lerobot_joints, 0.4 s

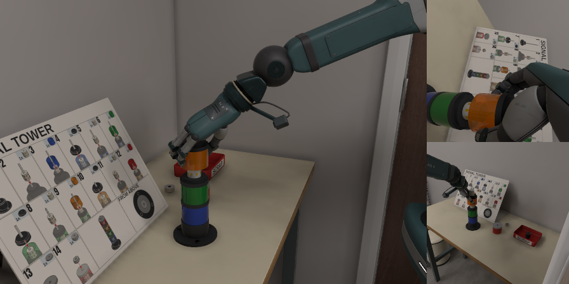R joints -6 4 109 19 -47, 613 47 191, 37 -40 -84, 74 67 0, 51, tips 15 12 124, 24 78 125, 6 78 126. Torso joints 480. Camera 483 840 506, 11 -93 -34, -99 -11 0
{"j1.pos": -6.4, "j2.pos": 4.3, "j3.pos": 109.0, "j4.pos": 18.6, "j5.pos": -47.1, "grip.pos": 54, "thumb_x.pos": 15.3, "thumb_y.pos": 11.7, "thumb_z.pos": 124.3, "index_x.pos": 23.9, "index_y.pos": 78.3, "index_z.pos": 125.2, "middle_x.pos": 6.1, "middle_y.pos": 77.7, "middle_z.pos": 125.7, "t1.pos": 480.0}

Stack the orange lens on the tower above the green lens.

{"j1.pos": -6.4, "j2.pos": 6.0, "j3.pos": 111.5, "j4.pos": 14.3, "j5.pos": -47.1, "grip.pos": 38, "thumb_x.pos": 16.2, "thumb_y.pos": 28.8, "thumb_z.pos": 122.3, "index_x.pos": 22.9, "index_y.pos": 69.9, "index_z.pos": 124.2, "middle_x.pos": 6.1, "middle_y.pos": 68.9, "middle_z.pos": 123.9, "t1.pos": 480.0}
